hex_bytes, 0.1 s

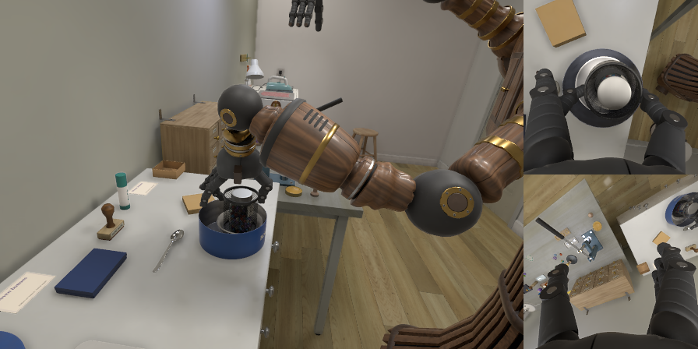R 135 -73 941, 0 100 0, -51 0 -86, 126, tips 0 -75 145, 23 74 147, 0 74 147, -23 74 147. L -28 312 575, 1 93 38, 100 0 -1, 71, tips 0 49 145, 23 -87 141, 0 -41 147, -23 -78 145. Camera 1274, 3 40 91, 100 -7 0

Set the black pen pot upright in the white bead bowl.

8008008008008008000008008008008008008008008008008008008008047FE8028008008008D5800800800800800800800800800800800800
